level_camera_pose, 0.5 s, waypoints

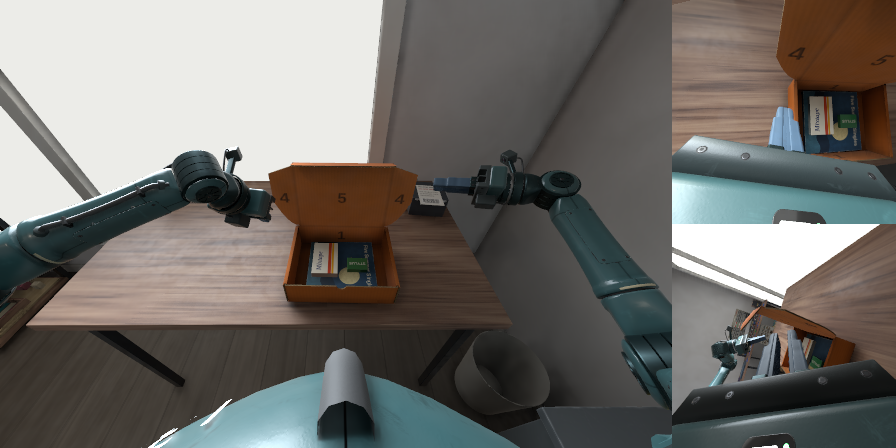R 241 303 473, -90 19 40, 39 78 49, 12. L -165 356 420, 16 82 54, 97 -4 -23, 0. Base. Camera 547, 0 67 74, 100 0 0
R560576368410519540539578549012 L459589355516582554597496477000 B500500500

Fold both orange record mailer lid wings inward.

R565581381443542571582534546012 L447582384531551580593500464000
